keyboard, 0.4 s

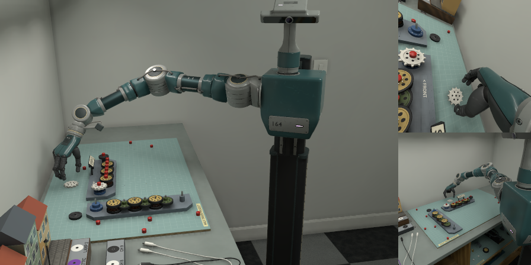R -490 640 1438, -1 100 0, -50 0 -87, 61, tips 15 9 125, 24 85 125, 7 85 125, -10 40 66, -21 39 60. Base. Camera 702, 0 32 95, 100 1 0

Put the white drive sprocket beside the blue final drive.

> d2 f19 s2 e12 x1
